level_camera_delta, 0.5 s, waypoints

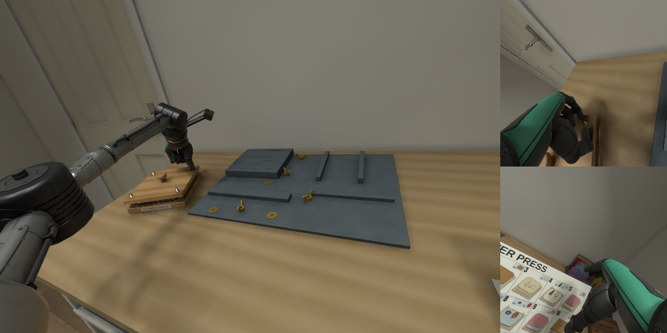R 458 -7 -60, 26 91 34, 55 -43 72, 96, tips 15 -12 123, 21 106 124, 4 106 125, -13 107 122, -28 104 102. L -256 287 679, 0 100 -1, 45 -1 -89, 8, tips 17 -30 107, 18 -62 108, 6 -44 65, -10 -42 57, -22 -41 52. Base. Head 39 11. Camera 331, -8 42 90, 98 20 0

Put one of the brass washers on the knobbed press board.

R500500500t500500500 L500500500500500500502t500501500i500498500m500500500r500500500l500500500 B500500500 E500500
